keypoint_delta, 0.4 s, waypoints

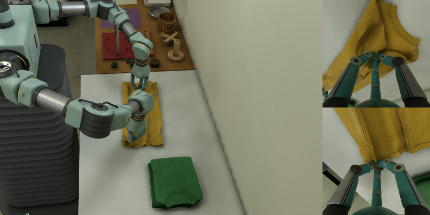R -52 1143 949, -15 98 8, 59 16 -79, 2, tips 0 -7 148, 10 5 146, -6 7 148. L -33 1145 1267, -4 100 -4, 20 5 98, 4, tips 0 9 148, 9 -4 148, -7 -7 147. Base. Camera 1995, 5 71 70, 100 -6 0

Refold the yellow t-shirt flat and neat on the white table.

R504503500506501512505502486t500520488i479488486m521484483 L500500500502500511498499491t500480488i475513482m522516484 B500500500
